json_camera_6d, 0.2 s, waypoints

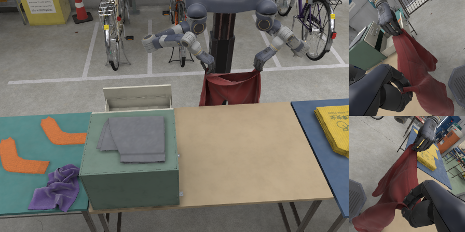R 194 -275 1852, 2 70 71, 99 9 -12, 0, tips 15 44 122, 20 58 125, 5 57 124, -13 53 122, -27 54 109. L 510 -293 1860, 2 70 71, 96 -21 17, 0, tips 17 -44 121, 21 -59 125, 4 -58 125, -12 -53 122, -28 -55 109. Base. Camera 2181, -2 -70 -71
{"right": {"position": [0.194, -0.275, 1.852], "rotation": [0.150, -0.705, 0.693, 0.988, 0.092, -0.120], "gripper": 0.000, "thumb": [0.015, 0.044, 0.122], "index": [0.020, 0.058, 0.125], "middle": [0.005, 0.057, 0.124], "ring": [-0.013, 0.053, 0.122], "little": [-0.027, 0.054, 0.109]}, "left": {"position": [0.510, -0.293, 1.860], "rotation": [-0.270, -0.681, 0.681, 0.963, -0.206, 0.175], "gripper": 0.000, "thumb": [0.017, -0.044, 0.121], "index": [0.021, -0.059, 0.125], "middle": [0.004, -0.058, 0.125], "ring": [-0.012, -0.053, 0.122], "little": [-0.028, -0.055, 0.109]}, "base": [0.000, 0.000, 0.000]}

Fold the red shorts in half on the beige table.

{"right": {"position": [0.193, -0.253, 1.869], "rotation": [0.151, -0.703, 0.695, 0.988, 0.094, -0.120], "gripper": 0.000, "thumb": [0.017, 0.058, 0.116], "index": [0.021, 0.047, 0.121], "middle": [0.004, 0.053, 0.123], "ring": [-0.013, 0.052, 0.121], "little": [-0.027, 0.054, 0.109]}, "left": {"position": [0.511, -0.272, 1.877], "rotation": [-0.270, -0.679, 0.682, 0.962, -0.208, 0.174], "gripper": 0.000, "thumb": [0.018, -0.056, 0.116], "index": [0.020, -0.048, 0.121], "middle": [0.004, -0.052, 0.122], "ring": [-0.012, -0.053, 0.122], "little": [-0.028, -0.055, 0.109]}, "base": [0.000, 0.000, 0.000]}
